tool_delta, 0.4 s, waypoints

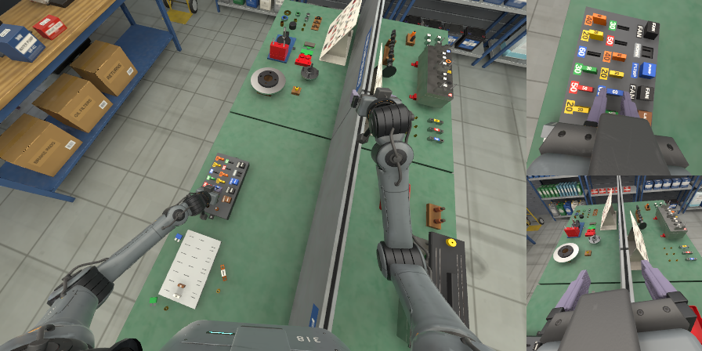R 343 463 450, 23 49 84, 97 -9 -22, 94. L -231 885 270, 19 81 55, 95 0 -32, 28. Base. Camera 974, 0 93 36, 100 0 0

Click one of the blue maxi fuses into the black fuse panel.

R500500500 L497500504500500500472 B500500500
